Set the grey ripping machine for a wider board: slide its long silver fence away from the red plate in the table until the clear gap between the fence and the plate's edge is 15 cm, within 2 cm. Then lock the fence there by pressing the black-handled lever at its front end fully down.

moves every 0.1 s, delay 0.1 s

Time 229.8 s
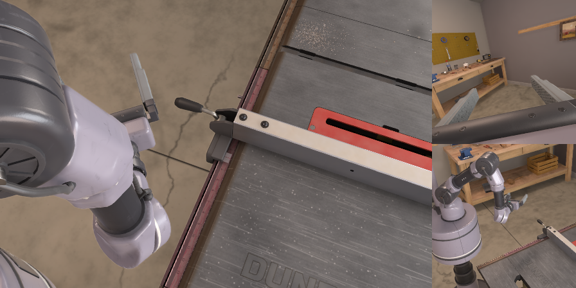C563 R448642358471507595595494529110e458558289

hold
R503500501499501501500
R508500502498503502500
R515500505495506503500
R523500508492509505500
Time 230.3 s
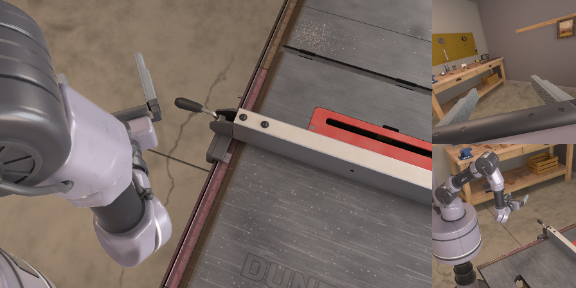C563 R451642359475510596597498525110e457556289

R529501509490512507500
R532501509489513507500
R533501510489514507500
R532501510489514507500
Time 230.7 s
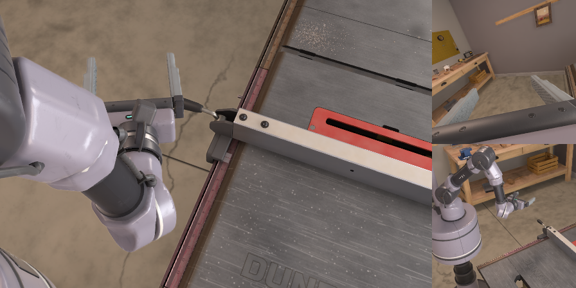C563 R465642363491523597599511507110e451550289

R532500509489514507500
R532500509489514507500
R532500509489514507500
R532500509489514507500
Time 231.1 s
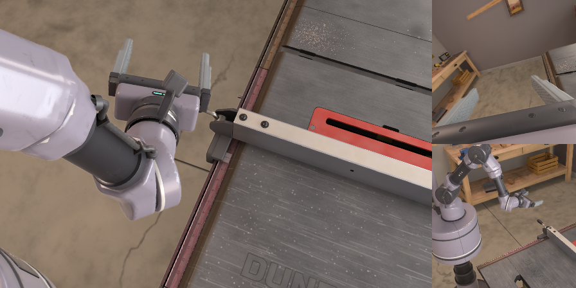C563 R479642367506537593597521485110e445544290

R531500509489514507500
R531499508488514507500
R530500508488515506500
R529501507488515505500
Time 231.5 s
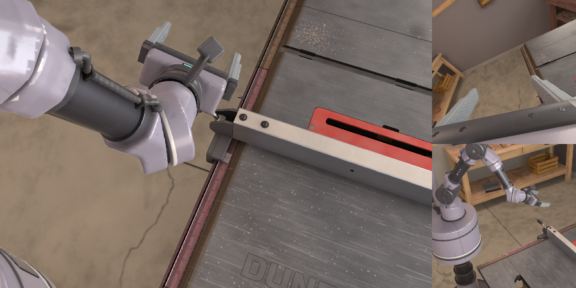C563 R492642371519553583589527462110e439541292

R527503506489515504500
R526504504489516503500
R523505503489516502500
R521507502490516502500
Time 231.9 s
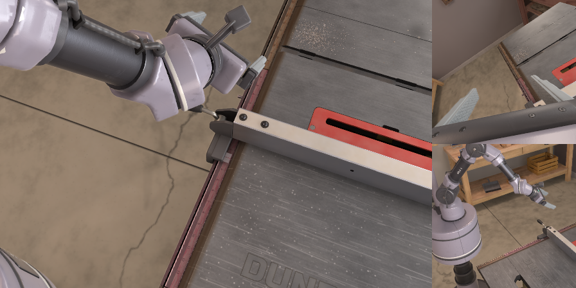C563 R503644373532566567576524440110e436540296

R520510501490517501500
R518511500490517500500
R516511500491517499500
R514512499491516499500
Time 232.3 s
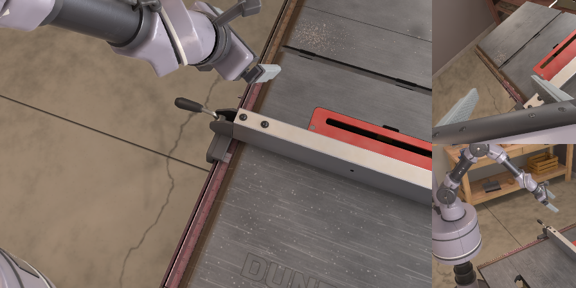C563 R511649373546575548559516420110e435543303

R513513497491517497500
R514513497492517496500
R513512498493517494500
R511513497493517494500
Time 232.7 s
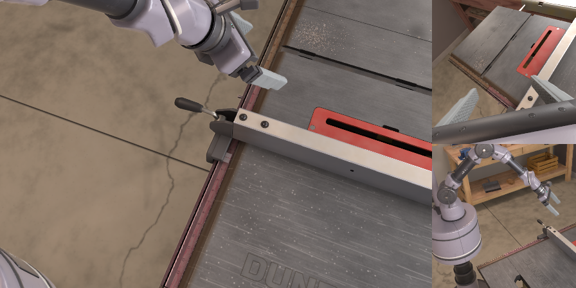C563 R516655372558577527537504407110e435549311

R509513496494517494500
R507515495495517493500
R505517493495517493500
R504518492496517493500
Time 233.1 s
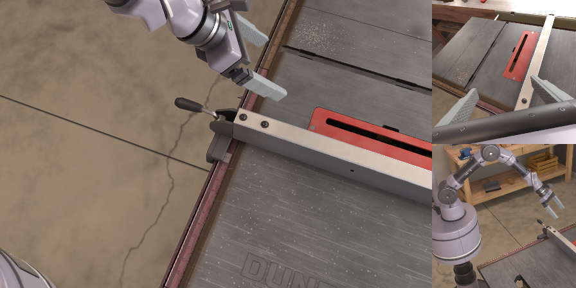C563 R520661369569572505513495401110e436558320

R503520491496518494500
R501522489496518494500
R500524488496517494500
R499525487497517495500
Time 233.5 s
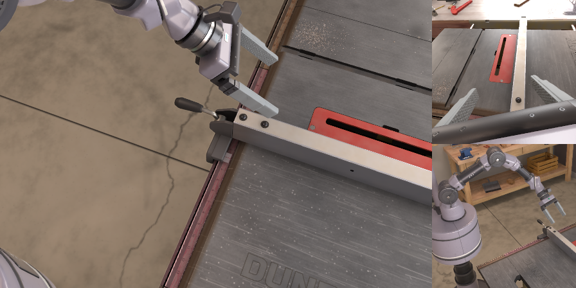C563 R520670365573566482486489402110e437571329

R499526486498518496500
R498526487498518497500
R498524488498516498500
R498521490499514498500
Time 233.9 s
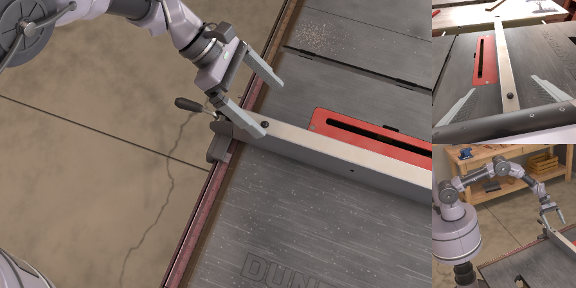C563 R520681359568562462460488409110e439587335

R498515492500511499500
R499509495500506500500
R500505498500503500500
hold
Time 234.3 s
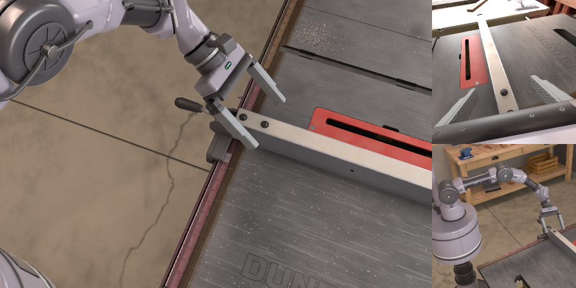C563 R519686357564561454450488414110e440595336

hold
R499500500
hold
R500500500500500500460
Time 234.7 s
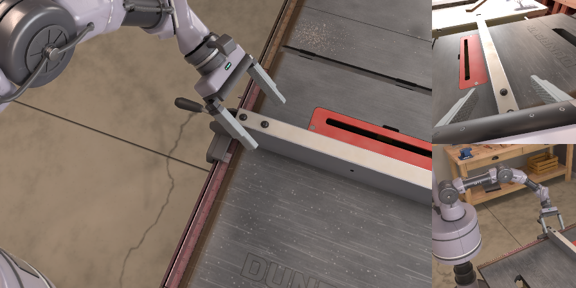C563 R519686357564561454450488414110e440595336

R502506499500500500460
R505516497500500500460
R505520496500500500460
R504516497500500500460
